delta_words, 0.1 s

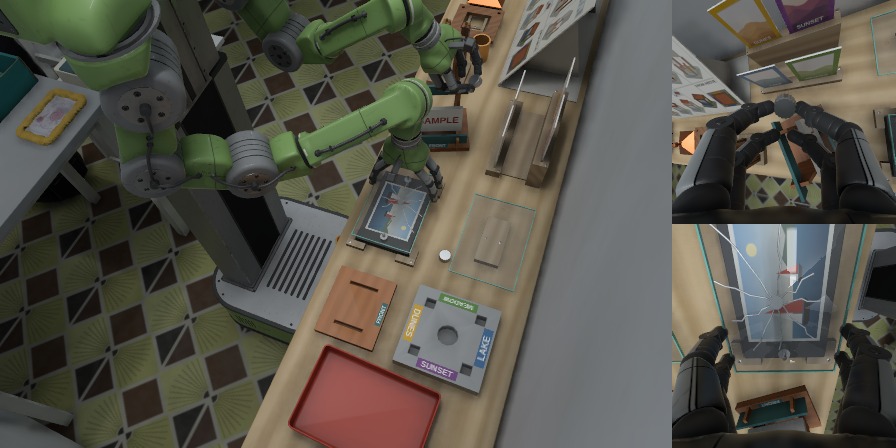R 51 942 644, 0 100 0, -92 0 39, 126, tips 19 -71 147, 18 71 147, -18 71 147, -18 -71 147. L 187 795 797, 57 82 7, -45 38 -81, 20, tips 19 19 147, 18 -18 147, -18 -12 145, -18 12 145. Base. Camera 986, -10 86 50, 99 11 0

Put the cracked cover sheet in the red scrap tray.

R up 15 tipaway 0 close 15t500528505i500460505m500457505r500544505 L right 0 close 15t500494498i502507498m500501500r500497499 B500500500
